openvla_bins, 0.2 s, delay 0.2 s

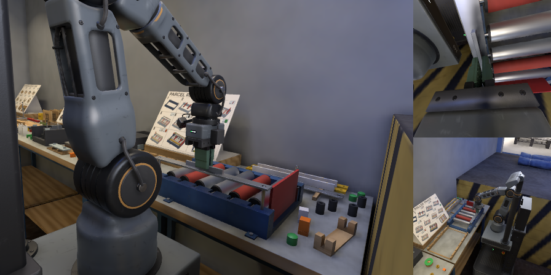R -7 66 625, -5 98 17, 60 -11 79, 5. Base. Camera 299, 6 -98 -17

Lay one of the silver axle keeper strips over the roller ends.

127 141 130 128 128 128 0 128 128 128
